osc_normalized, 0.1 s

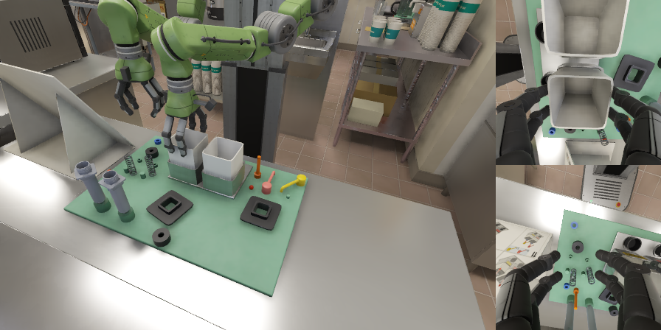R 391 -218 994, 0 0 -100, -14 99 0, 53, tips 18 -34 147, 18 34 147, -18 34 147, -18 -34 146. L 447 -57 954, 0 0 -100, 99 -11 0, 85, tips 18 52 147, 18 -49 146, -18 -49 147, -18 52 146. Base. Camera 965 235 1353, -75 -17 -64, -25 97 4

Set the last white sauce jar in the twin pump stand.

[0.000, 0.000, 0.000, 0.000, 0.000, 0.000, 0.17, 0.000, 0.000, 0.000, 0.000, 0.000, 0.000, 0.000, 0.000, 0.000, 0.000, 0.000, 0.000, 0.000, 0.000, 0.000, 0.000, 0.000, 0.000, -0.44, 0.000, 0.016, 0.000, 0.000, -0.018, 0.000, 0.000, -0.015, 0.000, 0.000, 0.016, 0.000, 0.000, 0.000, 0.000]
